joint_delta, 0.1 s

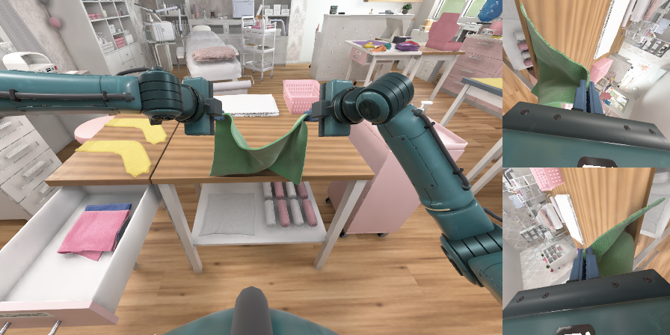R joints 52 30 -30 110 37 -80 -56, 595 -149 1049, 80 29 -53, -55 -1 -84, 3. L joints 112 38 -109 109 50 -49 -5, 591 83 1054, 80 -28 -53, 55 1 83, 3. Torso joints 343. Base. Head 0 40. Camera 114 0 1280, 77 0 -64, 0 -100 0

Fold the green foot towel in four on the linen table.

R554477505479521428506497 L548509498481618514424498
